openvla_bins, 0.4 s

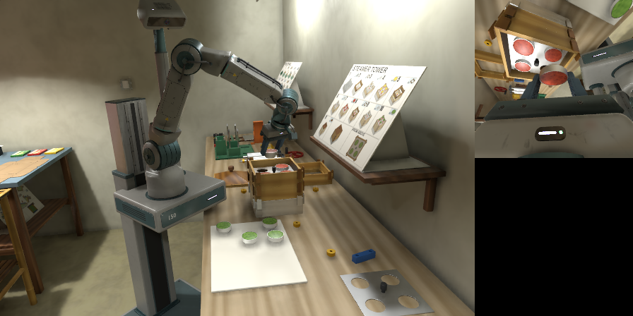R 125 -28 1244, -19 71 68, -87 20 -46, 55. Base. Camera 615, -6 -95 -29

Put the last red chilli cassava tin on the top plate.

115 118 196 124 82 114 104 128 128 128
